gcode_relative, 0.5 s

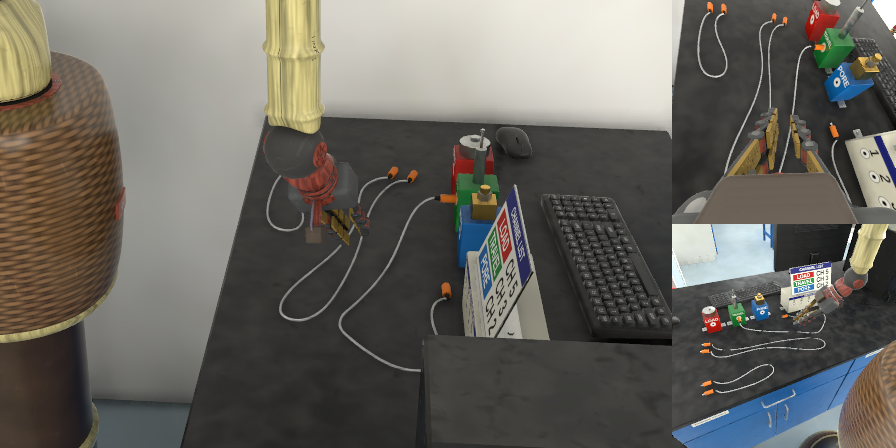R 555 42 109, 30 58 -75, 95 -18 24, 20. Base. Camera 544 -1491 964, -1 87 -48, 100 2 2

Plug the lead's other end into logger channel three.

G91 G1 X97.3 Y-20.4 Z-23.2 A-31.5 B0.2 C0.5 S19.6
